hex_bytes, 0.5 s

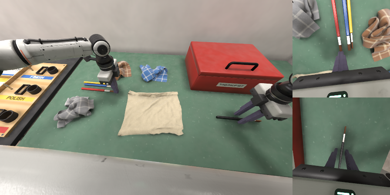R 440 445 204, 0 100 0, -11 0 -99, 32. L -172 452 371, 0 100 0, 11 0 99, 0. Base. Head 6 54. Camera 1267, 0 81 58, 100 0 0

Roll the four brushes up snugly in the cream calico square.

805802815800800800C5F84A82A6BE7F87FB800B3A800800800800800
